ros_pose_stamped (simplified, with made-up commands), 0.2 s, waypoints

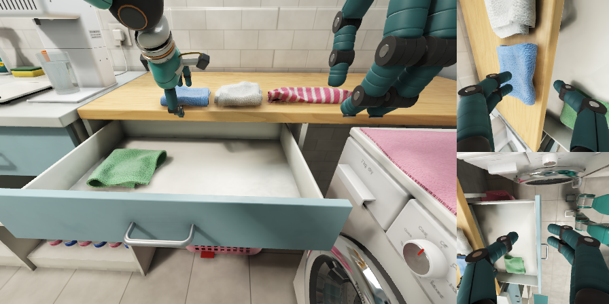R 391 -120 1015, 14 0 -99, -99 4 -14, 47, tips 0 -33 146, 12 32 147, -12 32 147. L 673 114 918, 66 -3 -75, -75 3 -66, 68, tips 0 43 145, 12 -42 146, -12 -42 147. Base. Head 0 33. Camera 197 0 1063, 84 0 -54, 0 -100 0
right_pose: {position: {x: 0.3914, y: -0.1204, z: 1.0153}, orientation: {x: -0.690, y: 0.720, z: -0.049, w: 0.053}}
right_gripper: {position: 0.0473}
right_thumb: {thumb_x: 0.0000, thumb_y: -0.0328, thumb_z: 0.1455}
right_index: {index_x: 0.0115, index_y: 0.0317, index_z: 0.1468}
right_middle: {middle_x: -0.0115, middle_y: 0.0315, middle_z: 0.1467}
left_pose: {position: {x: 0.6734, y: 0.1141, z: 0.9177}, orientation: {x: -0.647, y: 0.676, z: -0.257, w: 0.243}}
left_gripper: {position: 0.0676}
left_thumb: {thumb_x: 0.0000, thumb_y: 0.0431, thumb_z: 0.1454}
left_index: {index_x: 0.0115, index_y: -0.0416, index_z: 0.1465}
left_middle: {middle_x: -0.0115, middle_y: -0.0416, middle_z: 0.1466}
base: {forward: 0.0000, left: 0.0000, turn_left: 0.000}
head: {pan: 0.000, tilt: 0.576}

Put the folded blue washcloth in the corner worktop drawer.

right_gripper: {position: 0.0476}
right_thumb: {thumb_x: 0.0000, thumb_y: -0.0329, thumb_z: 0.1455}
right_middle: {middle_x: -0.0115, middle_y: 0.0315, middle_z: 0.1464}
left_pose: {position: {x: 0.6805, y: 0.1141, z: 0.9160}, orientation: {x: -0.647, y: 0.676, z: -0.256, w: 0.242}}
left_gripper: {position: 0.0682}
left_thumb: {thumb_x: 0.0000, thumb_y: 0.0434, thumb_z: 0.1455}
left_index: {index_x: 0.0115, index_y: -0.0420, index_z: 0.1465}
left_middle: {middle_x: -0.0115, middle_y: -0.0419, middle_z: 0.1466}
base: {forward: -0.0001, left: 0.0000, turn_left: 0.000}
